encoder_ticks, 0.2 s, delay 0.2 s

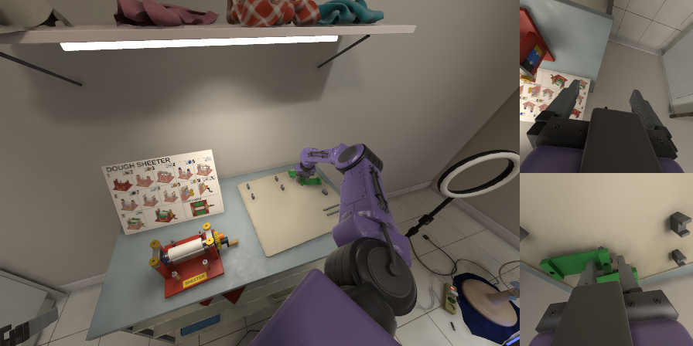R joints 105 65 22 53 -38 -46 -155, 475 -706 35, 19 -17 -97, 66 75 0, 40. L joints 159 27 -7 125 41 -2 97, 510 296 205, 54 -19 -82, 34 94 0, 94. Torso joints 794. Base. Head -42 42. Camera 112 -57 717, 55 -50 -67, -67 -74 0
3241,2792,2295,2655,1618,1528,285,40,3853,2354,1966,3475,2518,2029,3153,94,794,0,0,2048,1566,2525

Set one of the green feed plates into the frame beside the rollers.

3240,2792,2296,2654,1619,1529,284,0,3853,2354,1966,3475,2518,2029,3153,94,794,0,0,2048,1566,2525
